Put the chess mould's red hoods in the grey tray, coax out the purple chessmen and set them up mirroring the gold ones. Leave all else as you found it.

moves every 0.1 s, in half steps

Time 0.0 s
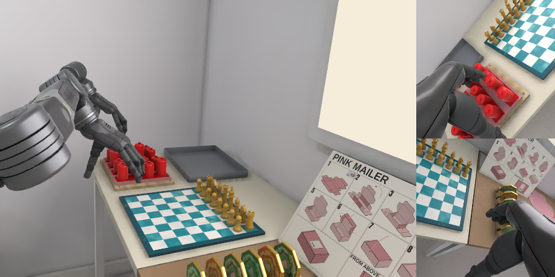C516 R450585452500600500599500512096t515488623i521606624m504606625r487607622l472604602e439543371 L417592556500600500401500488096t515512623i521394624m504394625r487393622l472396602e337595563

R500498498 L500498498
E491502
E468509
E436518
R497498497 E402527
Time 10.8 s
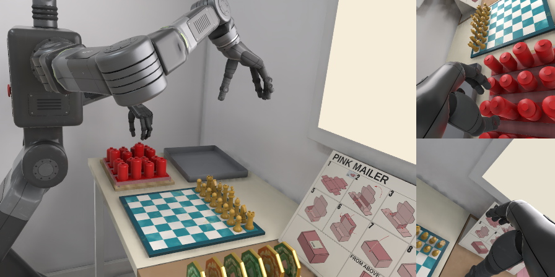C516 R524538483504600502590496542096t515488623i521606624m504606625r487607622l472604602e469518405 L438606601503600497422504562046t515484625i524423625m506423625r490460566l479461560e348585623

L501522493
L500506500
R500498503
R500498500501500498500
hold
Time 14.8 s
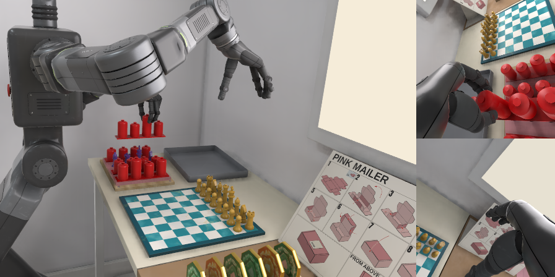C516 R524538484505600502590495542096t515488623i521606624m504606625r487607622l472604602e469518405 L448588606500600496423503563028t515474624i523432625m507431625r490458557l478458552e366580630

L589516548
L589528548500502500500
L586534546
L586540546501502498500
L586542546
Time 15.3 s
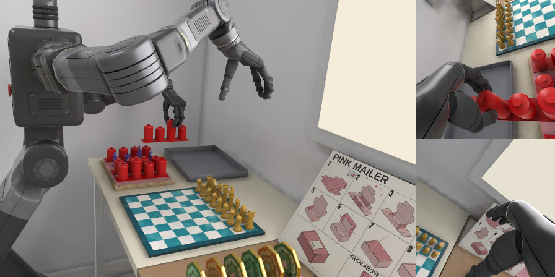C516 R524538484505600502590495542096t515488623i521606624m504606625r487607622l472604602e469518405 L471595618499600495424502565028t515474624i523432625m507431625r490458556l478458551e386579630

L585542547500502497500
L584542546
L585544547501502498500
L579542542
L571540539
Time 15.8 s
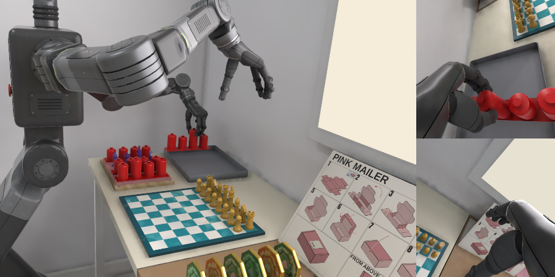C516 R525538484505600502591495542096t515488623i521606624m504606625r487607622l472604602e469518405 L494607630499600494425503566028t515474624i523432625m507431625r490458556l478458551e407572625

L550538530
L533534519
L515526510
L503510505
hold
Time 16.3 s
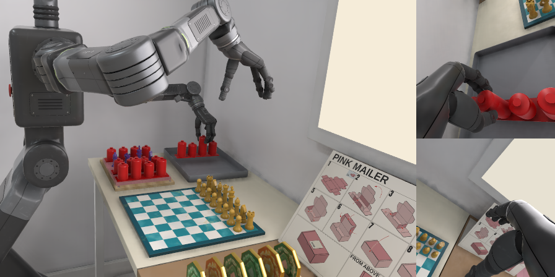C516 R525538484504600502590495542096t515488623i521606624m504606625r487607622l472604602e469518405 L502615635499600495425503566028t515474624i523432625m507431625r490458556l478458551e418565621

hold
hold
hold
hold
L496496499
hold
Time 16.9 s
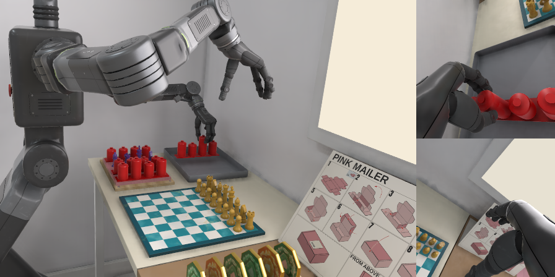C516 R525538484504600502591495542096t515488623i521606624m504606625r487607622l472604602e469518405 L502614635500600495425503566028t515474624i523432625m507431625r490458556l478458551e418565621

hold
L498502499t502469489r500499500
L500520497
L498538496t501476492i499512497m499511496
L497534498t501492498i500504499m500504499
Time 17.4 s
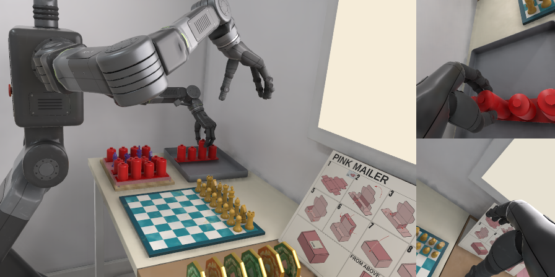C516 R525538484504600502591495542096t515488623i521606624m504606625r487607622l472604602e469518405 L502620634500600495425503566028t514475624i524432625m506431625r490457556l478458551e418566620

L497518500t501501500i500499500m501500500r500501500
Lt501501500i499498500m500499500
Lt500501500i499498500m500498500
Lt500501500i500498500m500498500
L497498498500502500500t500506500i500495500m500495500r500500501l500501501
